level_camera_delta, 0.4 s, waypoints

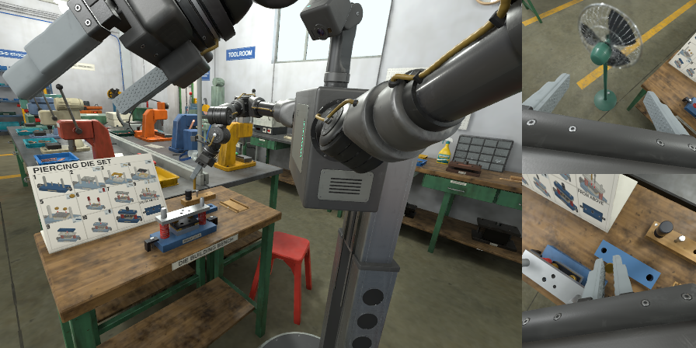R -267 334 1018, -52 85 1, 1 0 100, 13. L -168 6 255, -80 60 -3, 7 15 99, 110. Base. Camera 536, 2 29 96, 100 -6 0

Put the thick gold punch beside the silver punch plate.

R495509334500466499487 L500500500 B500500500
